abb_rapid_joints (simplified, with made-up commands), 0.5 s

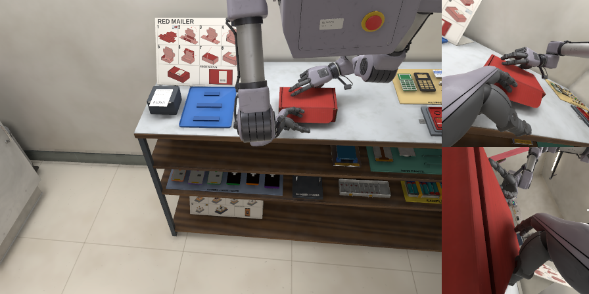R joints 11 -8 64 63 -93 -144, 380 19 62, 24 68 -69, -64 65 42, 96, tips 16 -9 123, 26 102 125, 5 104 125, -11 40 66, -27 38 59. L joints -39 -3 96 98 -41 -46, 188 28 63, 14 -90 -40, -99 -14 -2, 81, tips 15 3 124, 25 -96 125, 5 -91 125, -11 -40 66, -27 -37 60. Torso joints 673. Base. Camera -842 209 987, 70 10 -71, 5 -99 -9
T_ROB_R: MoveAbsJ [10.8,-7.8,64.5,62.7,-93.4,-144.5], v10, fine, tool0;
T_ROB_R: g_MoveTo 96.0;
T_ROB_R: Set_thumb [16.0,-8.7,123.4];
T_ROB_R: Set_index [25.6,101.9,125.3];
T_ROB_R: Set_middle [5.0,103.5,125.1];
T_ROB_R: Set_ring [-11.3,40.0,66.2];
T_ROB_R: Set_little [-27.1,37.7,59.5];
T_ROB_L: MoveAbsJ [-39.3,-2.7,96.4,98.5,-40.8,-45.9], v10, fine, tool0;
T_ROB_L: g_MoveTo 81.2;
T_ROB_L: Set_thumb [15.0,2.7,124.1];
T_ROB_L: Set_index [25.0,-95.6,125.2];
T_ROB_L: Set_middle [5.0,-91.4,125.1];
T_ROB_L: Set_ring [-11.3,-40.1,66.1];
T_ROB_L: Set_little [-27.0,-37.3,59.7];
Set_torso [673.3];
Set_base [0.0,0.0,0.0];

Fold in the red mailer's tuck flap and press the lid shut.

T_ROB_R: MoveAbsJ [9.7,-7.7,64.7,63.1,-92.3,-144.9], v20, fine, tool0;
T_ROB_R: g_MoveTo 81.1;
T_ROB_R: Set_thumb [22.2,-5.2,124.6];
T_ROB_R: Set_index [24.7,89.1,127.8];
T_ROB_R: Set_middle [5.0,103.4,125.3];
T_ROB_R: Set_ring [-11.4,40.3,66.0];
T_ROB_R: Set_little [-27.3,37.7,58.8];
T_ROB_L: MoveAbsJ [-41.3,-1.7,95.2,101.1,-41.1,-48.5], v50, fine, tool0;
T_ROB_L: g_MoveTo 85.1;
T_ROB_L: Set_thumb [15.2,2.6,124.1];
T_ROB_L: Set_index [24.9,-96.2,125.2];
T_ROB_L: Set_middle [5.0,-101.2,125.4];
T_ROB_L: Set_ring [-11.4,-39.9,66.3];
T_ROB_L: Set_little [-27.2,-37.3,59.8];
Set_torso [671.7];
Set_base [0.1,0.0,0.0];
